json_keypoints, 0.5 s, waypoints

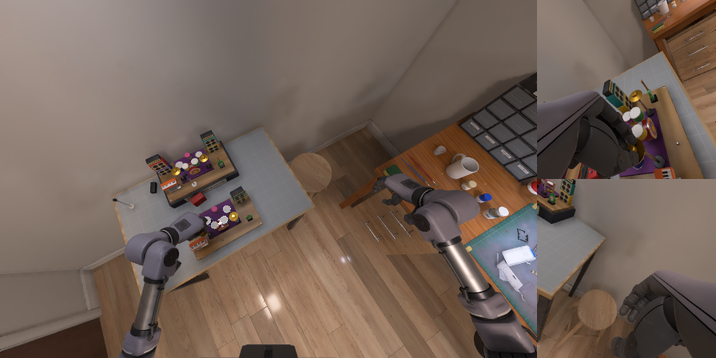R 420 -393 1031, 0 0 -100, 93 37 0, 30, tips 15 24 124, 22 69 125, 5 69 125, -11 40 66, -27 38 59. L 308 245 945, 0 0 -100, -76 65 0, 6, tips 14 -34 124, 21 -56 126, 5 -54 125, -12 -42 56, -28 -40 52. Base. Head 0 69. Camera 216 0 1707, 36 0 -93, 0 -100 0
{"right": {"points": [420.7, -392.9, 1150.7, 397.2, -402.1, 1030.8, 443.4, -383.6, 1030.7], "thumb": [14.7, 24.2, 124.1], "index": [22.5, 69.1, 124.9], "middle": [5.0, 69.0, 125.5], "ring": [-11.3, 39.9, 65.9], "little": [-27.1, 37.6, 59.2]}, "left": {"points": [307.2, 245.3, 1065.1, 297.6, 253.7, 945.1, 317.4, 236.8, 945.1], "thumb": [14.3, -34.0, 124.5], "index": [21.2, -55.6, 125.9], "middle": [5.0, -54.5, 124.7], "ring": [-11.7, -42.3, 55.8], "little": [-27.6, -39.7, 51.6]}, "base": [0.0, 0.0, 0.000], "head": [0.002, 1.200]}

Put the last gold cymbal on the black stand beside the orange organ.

{"right": {"points": [420.5, -392.1, 1150.2, 397.0, -400.9, 1030.2, 443.0, -382.5, 1030.1], "thumb": [14.5, 24.1, 124.1], "index": [22.4, 69.0, 124.9], "middle": [5.0, 68.4, 125.5], "ring": [-11.3, 39.9, 66.0], "little": [-27.3, 37.3, 58.8]}, "left": {"points": [309.6, 237.9, 1057.7, 302.1, 244.4, 937.7, 317.3, 231.4, 937.7], "thumb": [16.3, -47.1, 120.5], "index": [20.2, -47.5, 122.7], "middle": [5.0, -50.3, 122.8], "ring": [-11.6, -42.4, 55.7], "little": [-27.4, -39.8, 51.5]}, "base": [-0.1, 0.0, 0.000]}
